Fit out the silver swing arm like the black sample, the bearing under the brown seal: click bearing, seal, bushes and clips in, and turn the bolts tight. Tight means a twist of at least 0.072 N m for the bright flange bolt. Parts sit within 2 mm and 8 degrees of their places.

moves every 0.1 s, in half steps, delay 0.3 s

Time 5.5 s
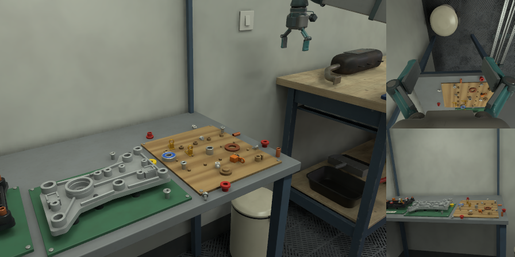C523 R602549571500600500555500417096e621498556

hold
B503500500
B510500500
B520500500
B530500500
B540500499
B548500499
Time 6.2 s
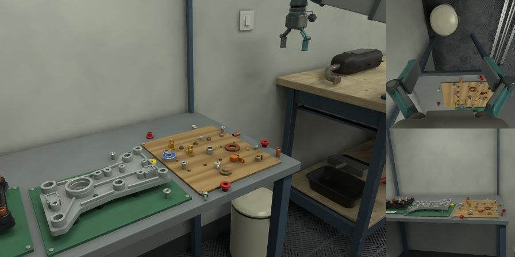C523 R600549570500600500555500417096e619498555

B555500499
B561500500
B565500500
B568500499
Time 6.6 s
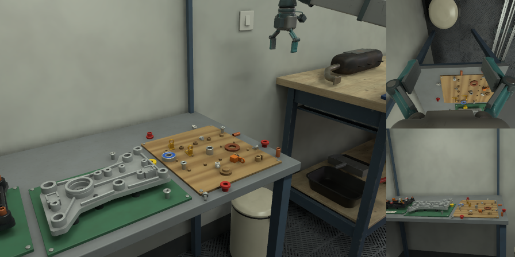C523 R585549560500600500555500417096e606498546

B569500499
B570500499
B568501499
B565501499
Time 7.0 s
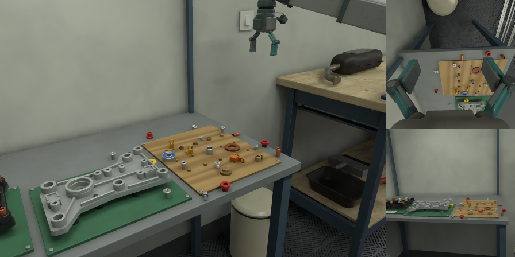C523 R562549545500600500555500417096e584498532

B560500500
B555500500
B548500499
B539500499
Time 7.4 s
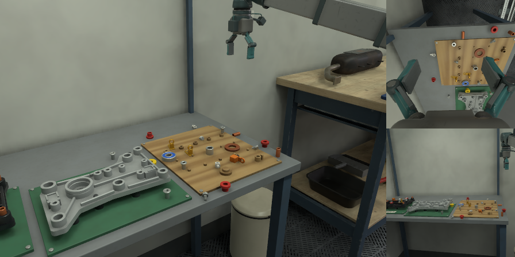C523 R538549529500600500555500416096e560498516

B530501500
B520500500
B511500500
hold
